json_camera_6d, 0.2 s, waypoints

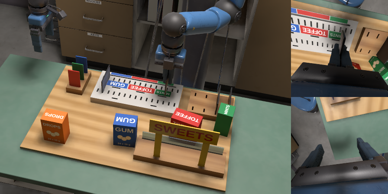R -365 -205 1510, -5 72 69, -23 67 -71, 94. L 78 -63 1444, -5 72 69, 97 19 -13, 7. Base. Camera 1078, 5 -72 -70
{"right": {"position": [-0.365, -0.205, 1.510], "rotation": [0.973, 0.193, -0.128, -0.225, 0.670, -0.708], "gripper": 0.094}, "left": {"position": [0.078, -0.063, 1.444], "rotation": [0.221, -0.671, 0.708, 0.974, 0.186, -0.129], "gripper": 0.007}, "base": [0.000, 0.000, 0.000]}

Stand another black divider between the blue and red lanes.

{"right": {"position": [-0.365, -0.205, 1.510], "rotation": [0.973, 0.192, -0.128, -0.225, 0.669, -0.708], "gripper": 0.094}, "left": {"position": [-0.023, -0.073, 1.462], "rotation": [0.221, -0.671, 0.708, 0.974, 0.186, -0.128], "gripper": 0.000}, "base": [0.000, 0.000, 0.000]}
